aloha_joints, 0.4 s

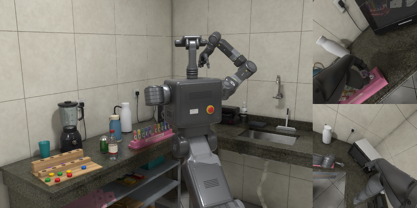R joints 126 63 -72 102 -88 106 -141, 392 -330 539, 0 0 -100, 100 0 0, 96, tips 15 -12 123, 21 106 124, 4 106 125, -13 107 122, -28 104 102. L joints 78 -17 -95 44 44 -77 90, 572 -129 102, 0 0 -100, -94 -33 0, 15, tips 15 -32 125, 24 -61 126, 6 -61 126, -10 -42 56, -22 -42 51. Torso joints 330. Base. Camera -1383 804 681, 90 -39 -19, -40 -92 -1
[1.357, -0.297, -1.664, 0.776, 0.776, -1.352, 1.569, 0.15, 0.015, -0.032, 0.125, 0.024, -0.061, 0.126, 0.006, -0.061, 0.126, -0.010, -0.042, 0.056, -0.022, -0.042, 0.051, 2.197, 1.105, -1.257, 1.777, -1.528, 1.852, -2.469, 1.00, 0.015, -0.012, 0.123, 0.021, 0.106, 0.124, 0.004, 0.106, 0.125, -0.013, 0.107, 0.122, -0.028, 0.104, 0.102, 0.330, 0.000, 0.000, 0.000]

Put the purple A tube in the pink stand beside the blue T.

[1.359, -0.294, -1.662, 0.784, 0.776, -1.357, 1.570, 0.22, 0.015, -0.029, 0.125, 0.024, -0.065, 0.126, 0.006, -0.064, 0.126, -0.011, -0.043, 0.055, -0.022, -0.042, 0.051, 2.197, 1.105, -1.257, 1.777, -1.528, 1.852, -2.469, 1.00, 0.015, -0.012, 0.123, 0.021, 0.106, 0.124, 0.004, 0.106, 0.125, -0.013, 0.107, 0.122, -0.028, 0.104, 0.102, 0.330, 0.000, 0.000, 0.000]
